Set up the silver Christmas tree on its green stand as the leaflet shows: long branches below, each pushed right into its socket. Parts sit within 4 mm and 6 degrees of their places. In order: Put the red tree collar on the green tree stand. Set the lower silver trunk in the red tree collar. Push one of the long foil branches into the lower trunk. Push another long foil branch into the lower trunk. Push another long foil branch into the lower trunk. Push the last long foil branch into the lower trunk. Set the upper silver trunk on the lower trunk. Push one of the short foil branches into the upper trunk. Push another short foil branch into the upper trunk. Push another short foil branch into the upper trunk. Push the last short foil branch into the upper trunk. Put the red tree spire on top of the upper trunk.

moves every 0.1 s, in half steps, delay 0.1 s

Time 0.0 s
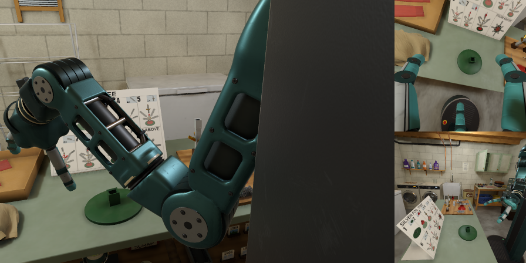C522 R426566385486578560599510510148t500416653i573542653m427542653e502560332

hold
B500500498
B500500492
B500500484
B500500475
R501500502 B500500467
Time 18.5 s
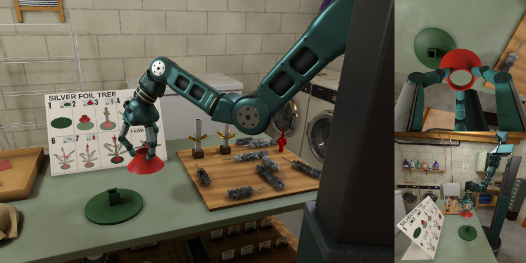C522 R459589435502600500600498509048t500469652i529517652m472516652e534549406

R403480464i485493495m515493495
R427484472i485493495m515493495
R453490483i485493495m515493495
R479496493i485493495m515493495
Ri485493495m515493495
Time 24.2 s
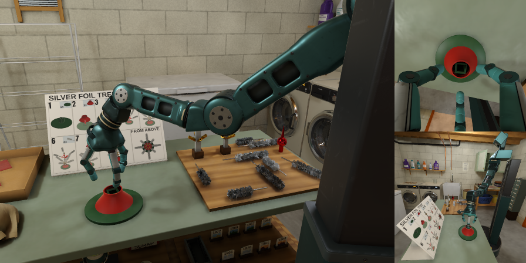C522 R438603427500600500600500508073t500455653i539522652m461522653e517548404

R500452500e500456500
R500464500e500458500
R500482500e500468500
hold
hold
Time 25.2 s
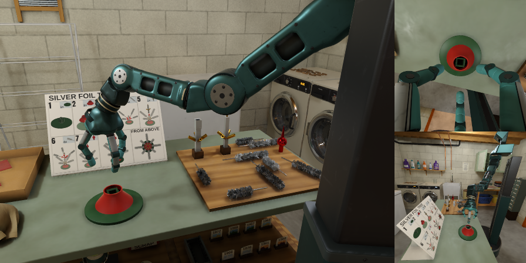C522 R439593428499600501599501510073t500455653i539522652m461522653e518538404

R556480572522462527500
R567480585526460525500
R572478589526464521500
R573478591521474510500
R571480592514482502500
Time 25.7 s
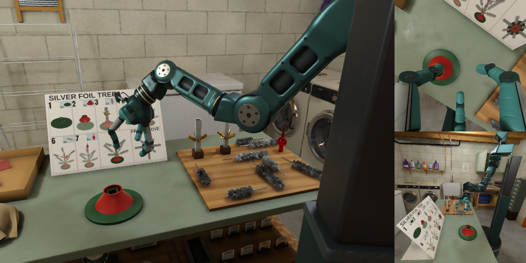C522 R453588448475595517589516542073t500455653i539522652m461522653e536550408

R571482592510488497500
R574480593508492494500
R575480592507492492500
R574480590507492492500
R575480588509488487500
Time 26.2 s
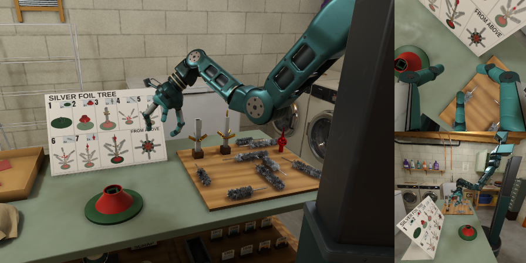C522 R473582473474594524584509554073t500455653i539522652m461522653e543548420

R576480585512484483500
R577480582512480480500
R574482577512478479500
R564492564510482479500
R549506549508486485500
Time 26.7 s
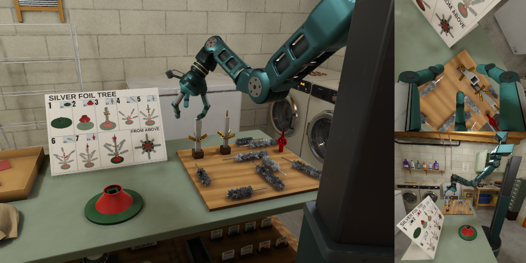C522 R494577496484594530574491567073t500455653i539522652m461522653e547539435

R529512530504492491500
R513512513502496495500
R504510503
R500504500502500499500
hold
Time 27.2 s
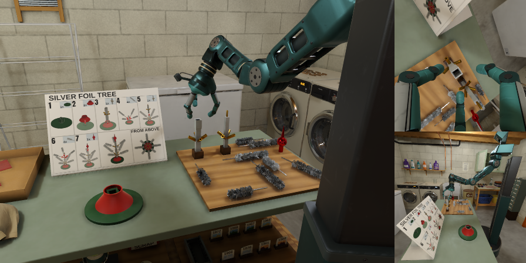C522 R501580504489594532567483572073t500455653i539522652m461522653e548535440

hold
R500522500t500506500i495497500m505497500
R497542499t500511500i490494500m510494500
R499550498t500512500i490494500m511494500
R500544500t500512500i490494500m510494500
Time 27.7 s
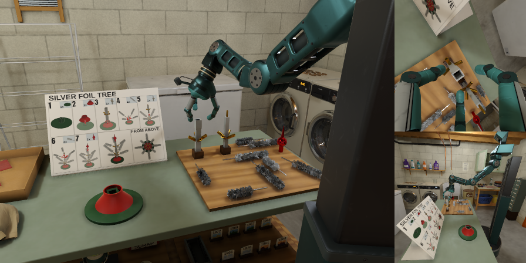C522 R501584504489594533568483572063t500461653i534520653m466520653e548535439

R500534500t500505499i495497499m506497499
R500520500t500502500i499499500m502499500
R500510500t500502499i498499499m502499499
Rt500508498i490494497m510494497
Rt500501500i499499500m501499500
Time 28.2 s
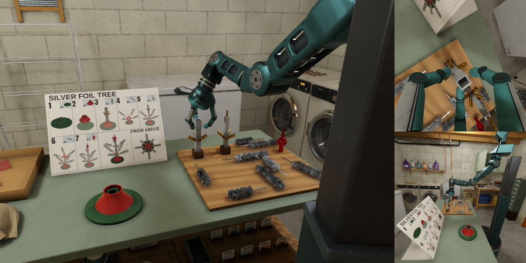C522 R501592504489594533568483572042t500471652i526515652m475515652e548536438

Rt500502499i497498499m504498499
Rt500500502i501501502m499500502
Rt500503501i498499501m502499501
Rt500503501i498499501m502499501
Rt500505500i496498500m504498500
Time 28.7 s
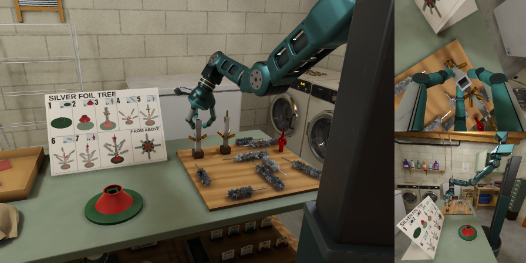C522 R501592504489594533568483572032t500475652i521512652m479512652e548536438

Rt500505500i496498500m504498500
Rt500501500i496498500m501500500
Rt500503499i497498499m504497498
Rt500510496i490494495m512493494
Rt500516492i483490490m519489489
Rt500517492i482490489m521488488
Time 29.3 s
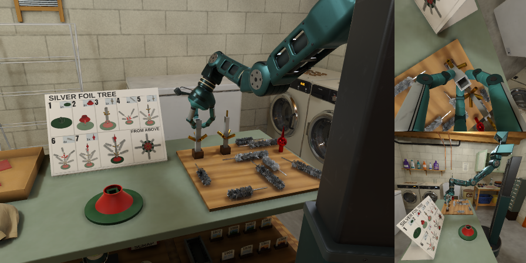C522 R501592504489594533568483572023t500480653i517510652m482510652e548536438

hold
R500498500i484491491
hold
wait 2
R500484500
R500468500
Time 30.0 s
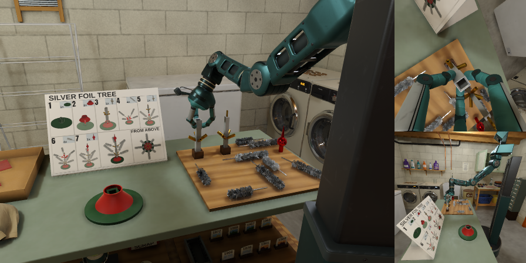C522 R501592504489594533567483572021t500481652i515509651m483510652e548536438

R500456500
R500450500
R500448500i485492492m520487488
R500454500i486493492m520487488
R500472500m520487488
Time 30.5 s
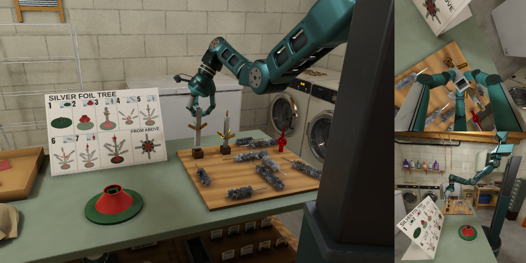C522 R501579504489594533568483572020t500481652i514508650m483510652e548535439

Rm520487488
Ri487493493m520486488
Ri487493493m520486488
R499500498i487493493m520486488
R491498487497498499500i487493493m519486488
R476498470496496497500t499516492i487493493m519486488
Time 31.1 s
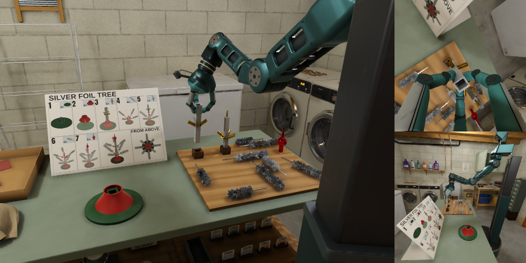C522 R501577503489594533567483572020t500481652i514508650m483510652e548534440

R456500448495494498500t499516492i487494494m519485488
R441500427492492497500t499516492i487494494m519485488
R431500412491490496500t499516492i487494494m519485488
R425498408491490496500t499516492i487494493m519485488
R422496407492490497500t499516492i487494493m519485488
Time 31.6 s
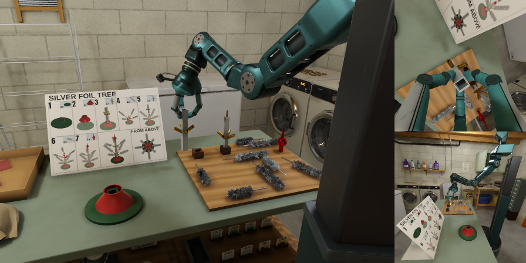C522 R486577485490596526562485577020t500481652i514508651m483510652e541537433

R422492407495492498500t499516492i487494493m519485488
R422490407495494498500t499516492i487494494m519484488
R423488409497494499500t499516492i487494494m519484488
R423488409497494499500t499516492i488494494m519484488
R422488407498494501500t499516492i488494494m519484488
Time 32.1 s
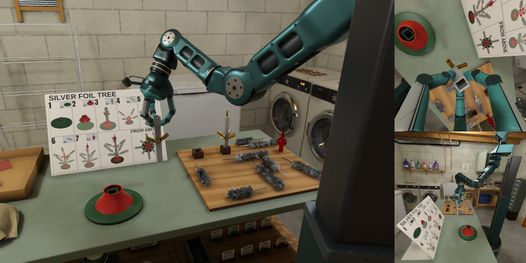C522 R465575460491597521556487582020t500481652i514508651m483510652e530537423

R422488407t499516492i488494494m519484487
R423488409501496502500t499516492i488494494m519484487
R427492413502496504500t499516492i488494494m519484487
R435498419502498504500t499516492i488494494m519483487
R451510437t499516492i488495494m519483487
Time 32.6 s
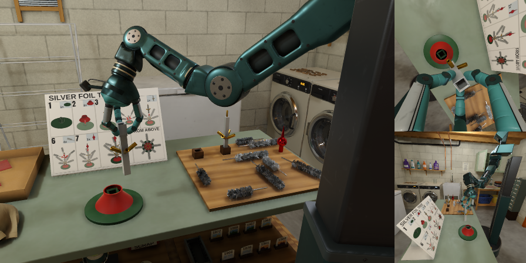C522 R445573435489597521553487584020t500481652i514508651m483510652e518534411

R468520458501500502500t499517492i489495495m519483487
R486524480501500502500t499517492m519483487
R495518494t499517492i489495495m519483487
R500510500t499517491i489495494m519483487
Rt499517491i489495494m519483487
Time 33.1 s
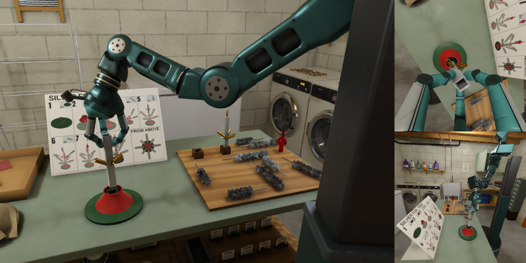C522 R439577427488597522553487584020t500481652i514508651m483510652e515533405

Rt499517491i489495494m518483487
Rt499516492i489495495m518483487
R500500500t499516492i490495495m518483487
R500510500501500502500t499516492i490495495m518483487
R500520500504500503500t499516492i490496495m518483487
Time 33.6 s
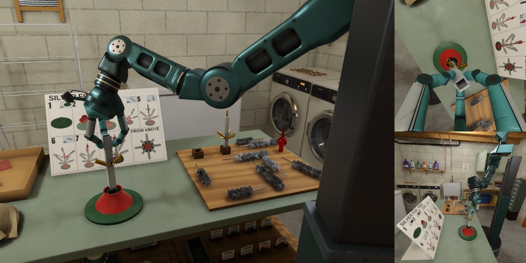C522 R438578427488597522553487584020t500481652i514508651m483510652e515534405

R500522500t499516492i490496496m518483488
R500516500t499516492i490496496m518483488
R502514499t499516492i490496496m518483488
R500516500t499516492i490496495m517483488
R500522500t499516492i490496496m517483488
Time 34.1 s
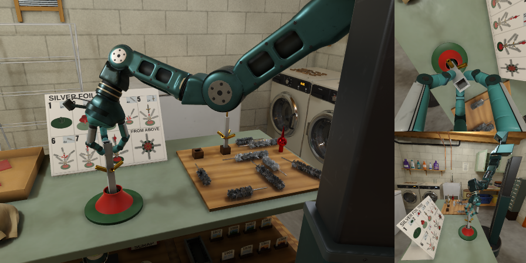C522 R438583427487596524553487584020t500481652i514508651m483510652e516535404

R500526500t499516492i490496496m517483488
R502530499t499516492i490496496m517483488
R502530499t499516492i490496496m517482488
R500526500t499516492i491496496m517482488
R500518500t499516492i491496496m517482488
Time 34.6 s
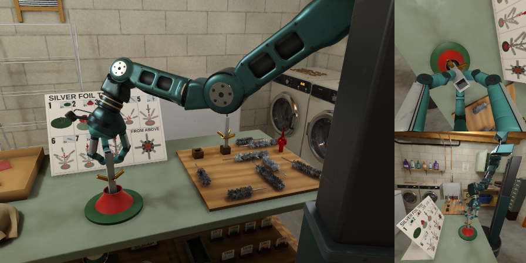C522 R439591427487596524553487584020t500481652i514508651m483510652e517536404

R500508500t499516492i491496496m517482488
Rt499516492i491496496m517482488
Rt499516492i491497496m517482488
Rt499516492i491497496m517482488
Rt499512494i493497497m514488491
Rt500504498i498499499m505495498
R500500500t500499500i501500500m499500500
Rt500499500i501501500
R500498500t500499500i502501500m499501500
R500490500t500498500i502501500m499501500
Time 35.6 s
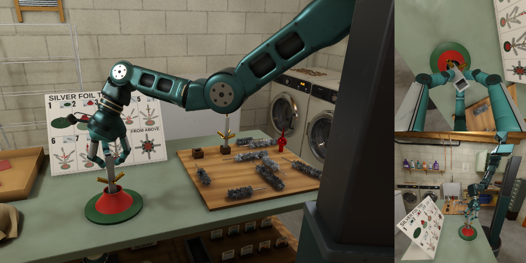C522 R438592427487596524553487584024t500479652i515509652m481511652e517536404

R503478501499500503500t500495500i506504500m495503500
R511462504497502504500t500488500i511506501m490506500
R523450506496504506500t500485500i515509501m487508500
R548448516491506513500t500483500i517510501m485509500
R577452524486510521500t500485500i516509500m486508500
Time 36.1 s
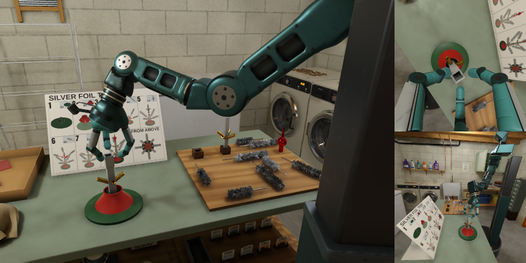C522 R441584427484596522555490583048t500467652i526515652m472516652e520539404

R603466531484514521500t500490500
R615482534485514519500
R619506536492514511500
R618524535500514504500
R617536533504514500500
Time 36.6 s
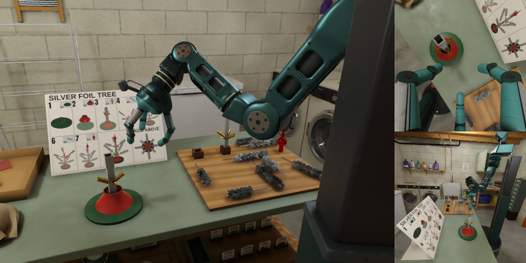C522 R467577436470594514564509576080t500452652i542524652m458524652e543554406

R619540532505512497500
R621542536507512496500
R619542536507514496500
R618540535507514496500
R618540535506514495500
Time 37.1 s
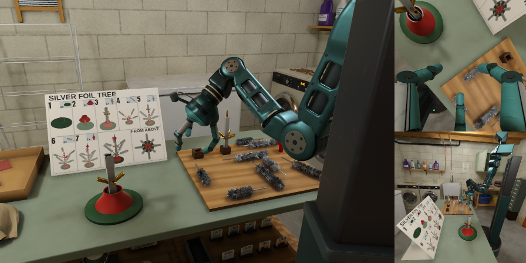C522 R499587446472593522573505569080t500452652i542524652m458524652e564562397

R618538535504516491500
R617536533503520487500
R618536535501522484500
R618536535500524482500
R617536533502526481500
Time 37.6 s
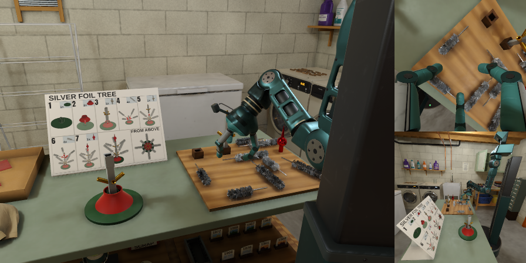C522 R532597455483594529583497556080t500452652i542524652m458524652e574564389

R613536533502526481500
R598540529501522484500
R574540523503516487500
R546534515503510492500
R521526507
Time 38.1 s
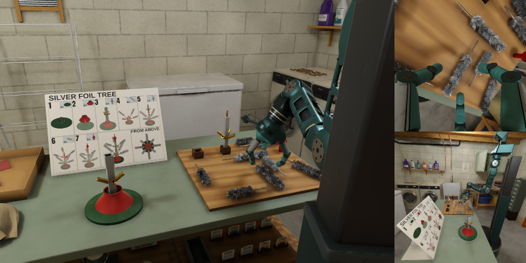C522 R559608463502595532591485538080t500452652i542524652m458524652e576564387

R508514503501502497500
hold
hold
hold
R501520506t500506500i495497500m505497500
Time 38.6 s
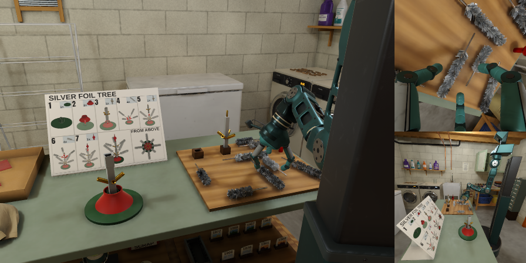C522 R562611464505595532592483536080t500452652i542524652m458524652e576564387

R503540514497500499500t500511500i490494500m510494500
R504546516t500512500i490494500m510494500
R503542514t500503499i496497499m504497499
R501532511t500511497i486492496m515492496
R501520506t500501500i499500500m501500500
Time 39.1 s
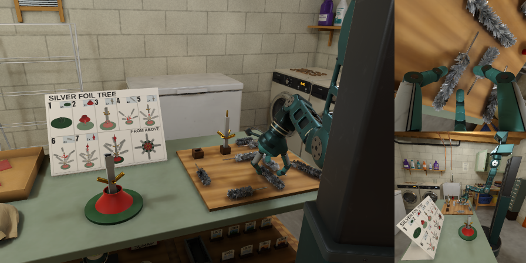C522 R563620467506595531592483536058t500463652i533519652m467519652e576564390

R502508504t500509498i490494497m510494497
R501502502t500498502i504502502m496502502
hold
Rt500496501m494503502
Rt500502501i499499501m501499501
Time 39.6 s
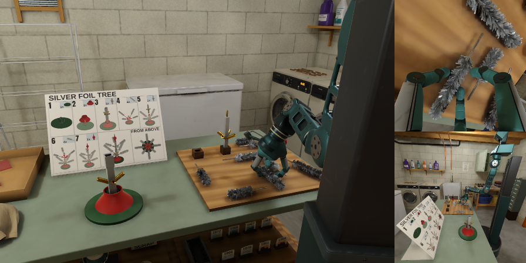C522 R563623468506595531592483536049t500467652i528516652m472516652e576564391

Rt500505500i496498500m504498500
Rt500505500i496497500m505497500
Rt500506500i495497500m505497500
Rt500501500i500500499m505497500
Rt500506498i494496498m506497498
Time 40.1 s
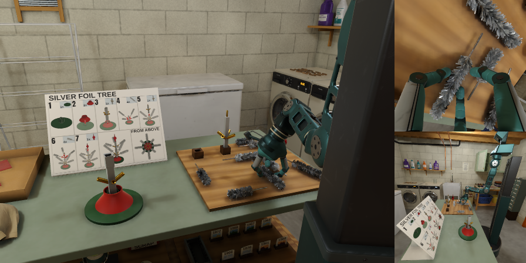C522 R563623468506595531592483536043t500470653i526515653m475515653e576564390

Rt500515494i482489492m517490492
Rt500524489i472484485m527485484
Rt500527487i472484484m527484483
Ri478487487m524486485
Ri485490492m517489490
